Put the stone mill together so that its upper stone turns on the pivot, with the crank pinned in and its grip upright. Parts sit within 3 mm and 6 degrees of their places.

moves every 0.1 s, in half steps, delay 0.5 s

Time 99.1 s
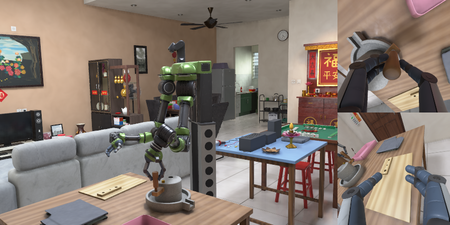C507 R395626763481537409412536533050t500466646i512533647m488533647e473611846 L477625619502600503402503481021t500518645i512481646m488480646e514599699

L503510505
L503508505
L503506505
hold
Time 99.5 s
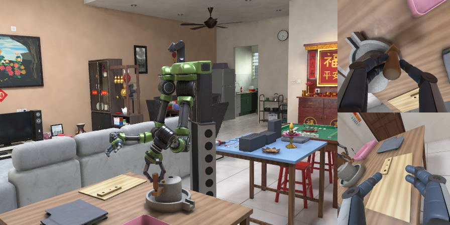C507 R395626763481537409412536533050t500466646i512533647m488533647e473611846 L477627619502600503402503481021t500518645i512481646m488480646e514600700

hold
hold
L501494503t500491497i500507498m500509497
Lt500497499i500502499m500503499
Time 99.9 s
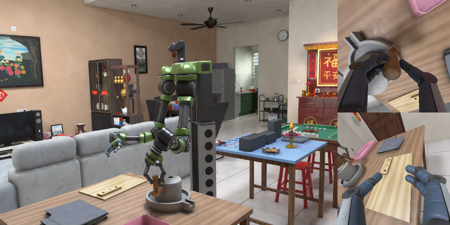C507 R395626763481537409412536533050t500466646i512533647m488533647e473611846 L477629619502600503402503481021t500518645i512481646m488480646e514600701

L501490503t500501500i500499500m500499500
L501486503t500502500i500498500m500498500
L501474503t500503500i500497500m500497500
L504462501t500504500i500496500m500496500
L511446499t500513500i500488500m500489500
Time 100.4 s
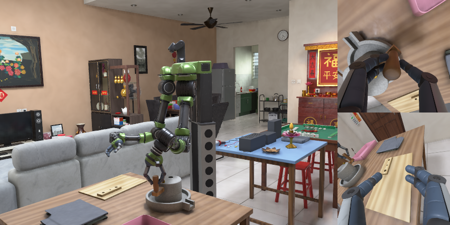C507 R395626763481537409412536533050t500466646i512533647m488533647e473611846 L477629620502600503402503481021t500519645i512481646m488480646e514600701

L522434497501496498500t500520500i500481500m500481500
L540424492501492498500t500518500i500483500
L561422487500486500500m500489500
L585420480500482500500t500505500i500495500
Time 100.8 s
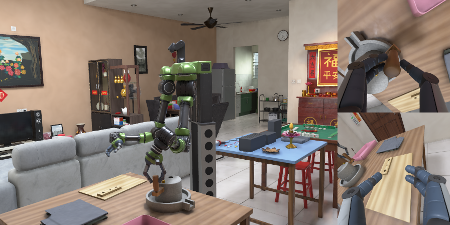C507 R395626763481537409412536533050t500466646i512533647m488533647e473611846 L477626620502600503402503481028t500522645i512478646m488477647e514600700

L597420475500480500500
L597426475500480500500
L587436480500482500500
L566452486500486500500
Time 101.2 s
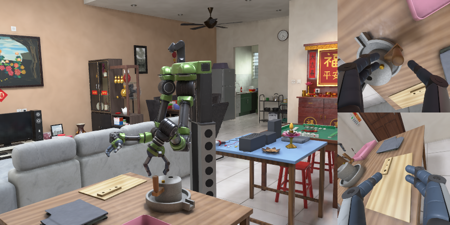C507 R395626763481537409412536533050t500466646i512533647m488533647e473611846 L483614618503600503403503477066t500542645i512459646m488459647e515597695

L545466492501490498500
L524482497
L511490499
hold
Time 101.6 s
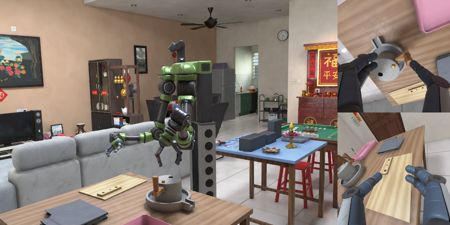C507 R395626763481537409412536533050t500466646i512533647m488533647e473611846 L499601613502600503406503466069t500544646i512458646m488457647e521593689

hold
hold
hold
hold
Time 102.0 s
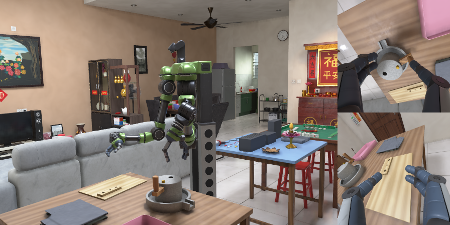C507 R395626763481537409412536533050t500466646i512533647m488533647e472611846 L504597612502600503408503462069t500544646i512458646m488457647e523592687

hold
hold
hold
hold
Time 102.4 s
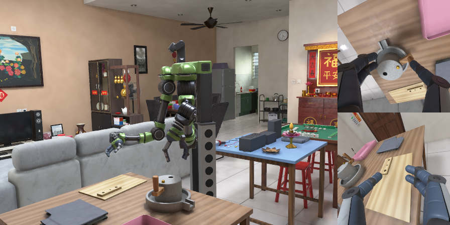C507 R395626763481537409412536533050t500466646i512533647m488533647e473611846 L505597612502600503408504462069t500544646i512458646m488457647e523591687

hold
hold
hold
hold
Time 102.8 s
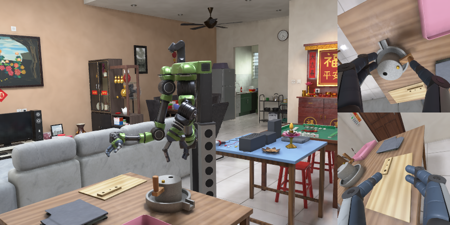C507 R395626763481537409412536533050t500466646i512533647m488533647e473611846 L504597612502600503408504462069t500544646i512458646m488457647e523591687

done
